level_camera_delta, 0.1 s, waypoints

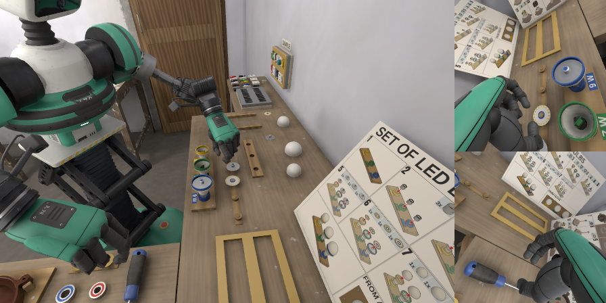R -224 342 201, 1 100 0, 100 -1 -1, 32, tips 15 23 124, 24 71 125, 6 70 125, -10 40 66, -22 39 59. L -38 412 535, 4 100 -3, -48 4 87, 12, tips 18 -28 106, 18 -67 108, 7 -43 74, -10 -40 66, -21 -39 59. Base. Camera 1297, -3 58 81, 100 6 0

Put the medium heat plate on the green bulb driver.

R501499500500501502501t500500500i500500499m500500500l500499499 L528543546502500503501t500500500i500500500m500500500r500500500l500500500 B500500500
